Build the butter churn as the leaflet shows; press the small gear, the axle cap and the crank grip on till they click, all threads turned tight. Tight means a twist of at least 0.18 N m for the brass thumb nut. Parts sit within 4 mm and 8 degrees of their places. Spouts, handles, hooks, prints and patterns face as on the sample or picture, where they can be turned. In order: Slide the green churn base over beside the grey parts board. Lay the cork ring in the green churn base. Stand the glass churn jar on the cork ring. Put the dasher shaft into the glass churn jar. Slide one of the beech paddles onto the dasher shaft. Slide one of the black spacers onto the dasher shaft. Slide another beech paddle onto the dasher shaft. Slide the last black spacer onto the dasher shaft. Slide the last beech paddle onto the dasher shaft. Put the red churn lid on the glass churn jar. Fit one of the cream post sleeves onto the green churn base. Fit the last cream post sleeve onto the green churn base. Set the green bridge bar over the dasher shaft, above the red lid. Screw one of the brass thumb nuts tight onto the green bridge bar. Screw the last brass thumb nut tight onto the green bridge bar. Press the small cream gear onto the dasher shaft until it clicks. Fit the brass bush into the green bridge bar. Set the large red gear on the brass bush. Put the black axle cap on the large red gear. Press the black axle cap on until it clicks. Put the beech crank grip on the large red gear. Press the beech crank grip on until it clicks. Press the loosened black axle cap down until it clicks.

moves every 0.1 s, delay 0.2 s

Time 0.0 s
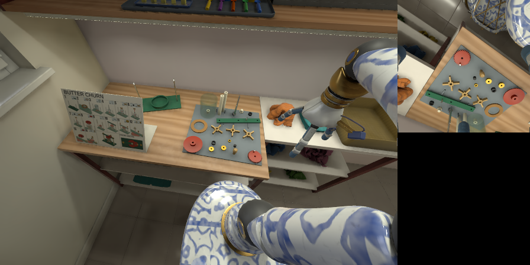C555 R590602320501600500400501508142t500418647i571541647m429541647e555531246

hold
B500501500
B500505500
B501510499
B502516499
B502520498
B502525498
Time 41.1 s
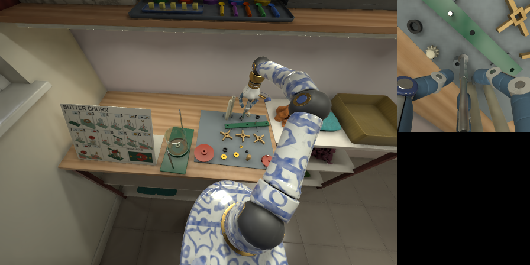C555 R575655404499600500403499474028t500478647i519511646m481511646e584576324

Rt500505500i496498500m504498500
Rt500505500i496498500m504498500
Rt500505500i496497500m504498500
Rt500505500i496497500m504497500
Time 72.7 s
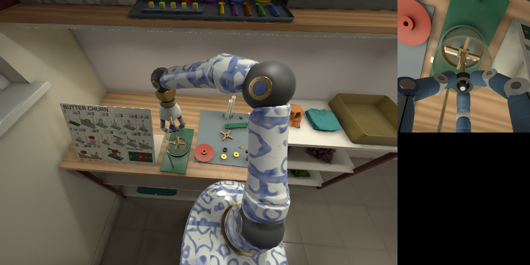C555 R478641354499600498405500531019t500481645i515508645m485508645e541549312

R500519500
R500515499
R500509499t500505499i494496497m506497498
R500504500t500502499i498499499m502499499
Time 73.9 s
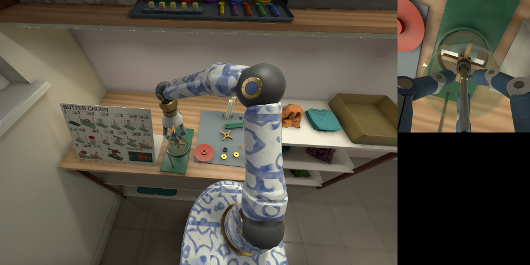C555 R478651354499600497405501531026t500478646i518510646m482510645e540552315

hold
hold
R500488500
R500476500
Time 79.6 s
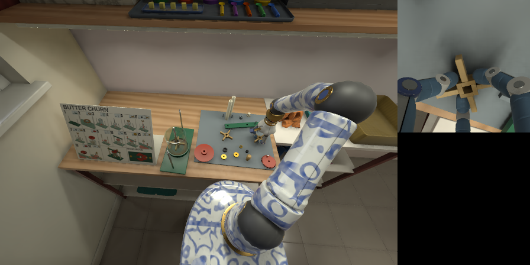C555 R594677366500600501517499599024t500484645i519510646m480510646e584556308

hold
hold
hold
R489495499
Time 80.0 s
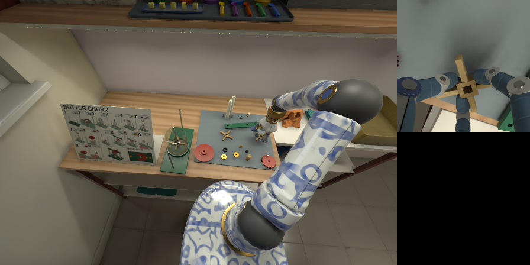C555 R594674366500600501517499599024t500484645i519510646m480510646e583555307

R477490498500499500500
R465484497500497500500
R457481497500495500500
R452479496500492500500
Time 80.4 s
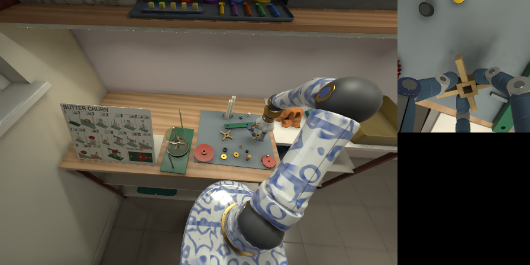C555 R585670365500600501515499599024t500484645i519510646m480510646e578551305

R451479496500490501500
R452479496500488501500e484488490
R452478497500486501500
R452478497499484501500
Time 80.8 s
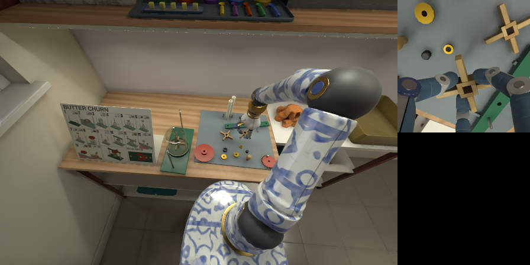C555 R560659363500600502497498600024t500484645i519510646m480510646e568544301

R451478497499482501500
R451478497500481501500
R452479496500480501500
R452479496499480501500
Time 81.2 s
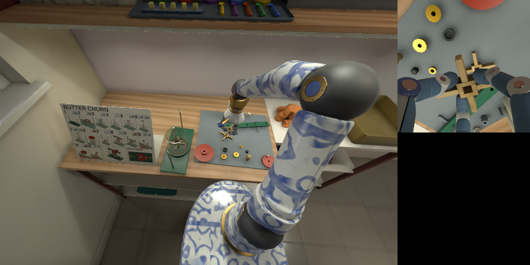C555 R538649362499600501470499595024t500484645i519510646m480510646e561541298

R451479497499481501500
R451479497500484501500
R452480496500487501500
R451481495500489501500
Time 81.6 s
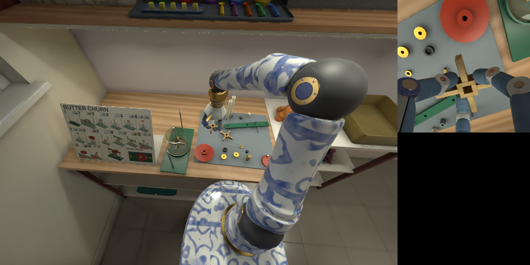C555 R519641361498600500447499585024t500484645i519510646m480510646e554539297

R450482495500492501500e488504509
R450484495499494501500
R453487495499496501500
R461491495500498501500
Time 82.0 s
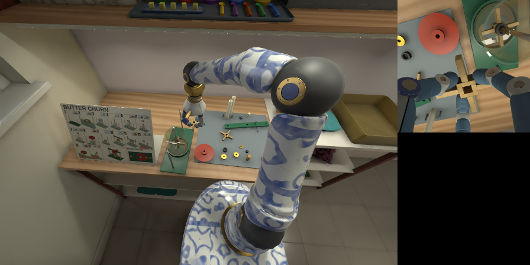C555 R497633359497600499436499577024t500484645i519510646m480510646e548541301

R472495496
R486498498
R496500499
hold
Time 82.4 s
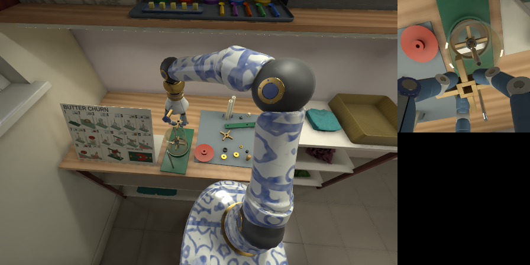C555 R484631357497600499435499576024t500484645i519510646m480510646e543543304

hold
R495502496500499500500
R489504492501498500500t500507497i485493493m515494493
R489505492
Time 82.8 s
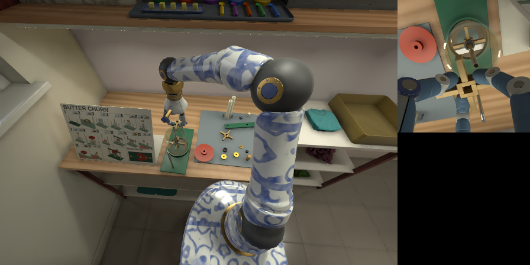C555 R483631356497600499434498576024t500484645i519510646m480510646e542543304

R493505494
R497506497
R499506499
R500506500
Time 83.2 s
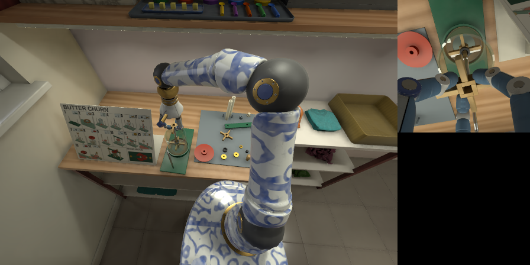C555 R479633354497600500434498575024t500484645i519510646m481510646e540543304

R500505500
R500503500
hold
hold
